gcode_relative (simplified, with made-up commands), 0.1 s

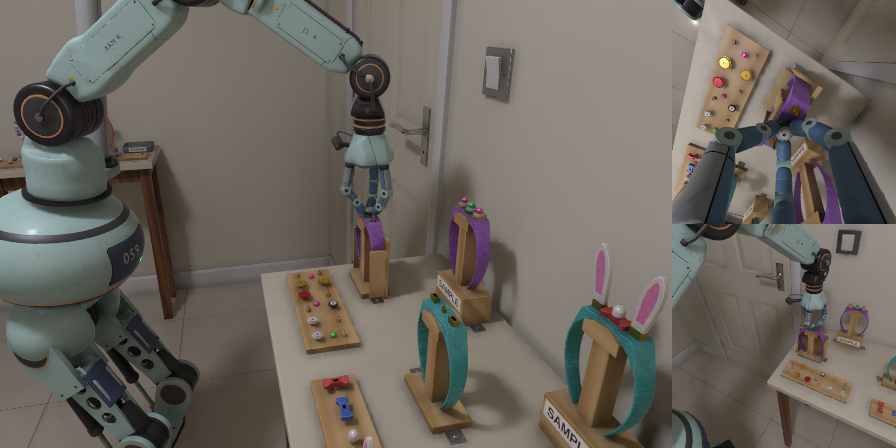R 578 5 179, 1 0 -100, 95 31 1, 15, tips 0 -15 146, 13 8 146, -14 8 146. Base. Camera 596 -917 526, -8 92 -39, 100 9 -1

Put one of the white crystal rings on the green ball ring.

G91 G1 X0.1 Y0.0 Z-1.6 A0.0 B0.0 C0.0 S0.3
